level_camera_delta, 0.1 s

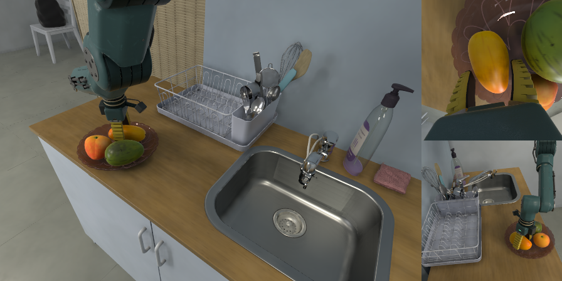R -271 506 660, -1 99 12, 7 13 -99, 72. Camera 1390, 3 62 79, 100 -6 0

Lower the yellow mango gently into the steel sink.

R500510500500500500499
